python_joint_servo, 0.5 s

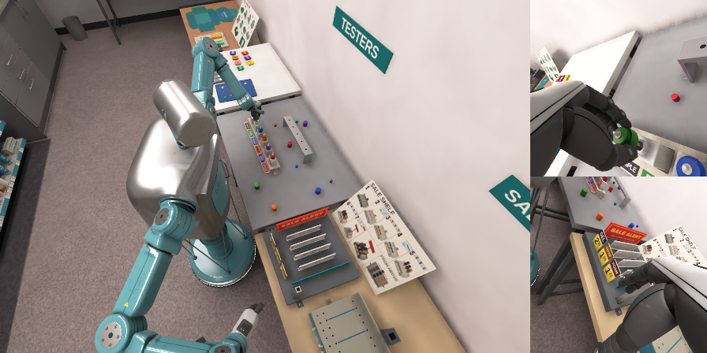R joints 124 116 -114 108 113 -80 -67, 280 -484 188, 0 0 -100, 51 86 0, 96, tips 15 -12 123, 21 106 124, 4 106 125. L joints 20 116 -60 134 37 -64 136, 248 555 129, 0 4 -100, -23 -97 -4, 19, tips 15 -28 125, 25 -62 126, 6 -62 125. Torso joints 342. Base. Camera 355 -535 1114, -4 56 -83, 100 4 -2
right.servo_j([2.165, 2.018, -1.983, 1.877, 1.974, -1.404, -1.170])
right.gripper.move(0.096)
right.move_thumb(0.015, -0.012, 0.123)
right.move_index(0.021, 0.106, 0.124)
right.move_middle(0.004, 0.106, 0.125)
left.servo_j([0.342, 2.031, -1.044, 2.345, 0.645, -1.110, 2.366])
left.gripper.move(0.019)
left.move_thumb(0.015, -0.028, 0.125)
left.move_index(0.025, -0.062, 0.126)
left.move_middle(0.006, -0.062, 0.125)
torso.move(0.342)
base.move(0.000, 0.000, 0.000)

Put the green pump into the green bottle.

left.servo_j([0.322, 1.954, -1.072, 2.309, 0.574, -1.133, 2.401])
left.gripper.move(0.005)
left.move_thumb(0.018, -0.044, 0.121)
left.move_index(0.022, -0.053, 0.123)
left.move_middle(0.006, -0.057, 0.123)
